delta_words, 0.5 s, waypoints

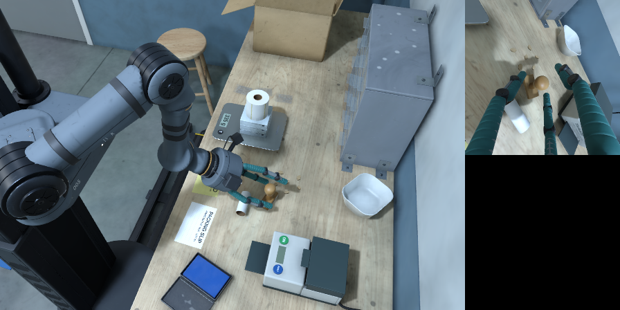R 104 866 569, 79 61 6, 61 -79 5, 74. Camera 928, 0 78 62, 100 0 0

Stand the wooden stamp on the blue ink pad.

R right 2 down 4 tipaway 0 close 63
